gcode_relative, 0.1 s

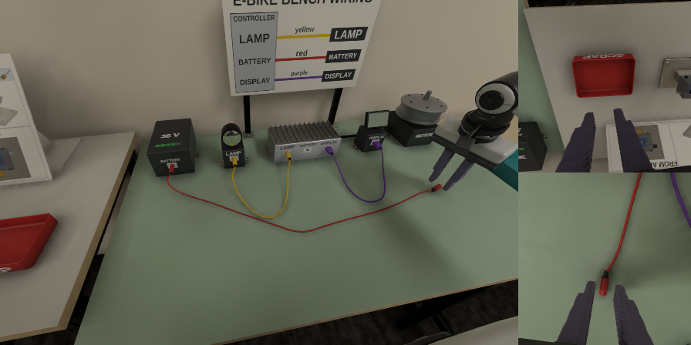R 405 -600 35, 5 -21 -98, 97 24 0, 26. L 439 401 258, 42 0 -91, 0 100 0, 26. Base. Head -16 44. Camera 149 -23 456, 69 -20 -69, -28 -96 0

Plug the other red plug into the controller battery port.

T1 G91 G1 X-0.6 Y0.2 Z-4.0
